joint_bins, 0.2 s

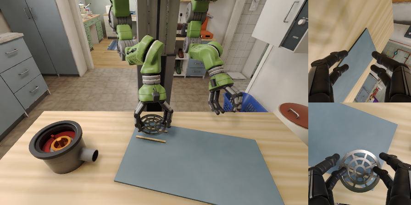R joints -14 -26 62 76 139 111 -116, 518 -113 91, 38 1 -93, 4 -100 1, 88, tips 18 -52 147, 18 52 146, -18 40 147, -18 -40 147. L joints -8 -46 49 103 144 73 15, 486 201 101, 71 14 -69, 60 38 70, 52, tips 18 34 146, 18 -34 146, -18 -34 146, -18 35 146. Torso joints 778. Base. Camera 866 -178 468, -78 14 -61, 16 99 3

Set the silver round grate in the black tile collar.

133 130 134 127 125 138 120 178 128 128 128 128 128 128 128 128 128 128 128 128 128 129 128 132 127 134 125 106 128 128 128 128 128 128 128 128 128 128 128 128 123 128 128 128
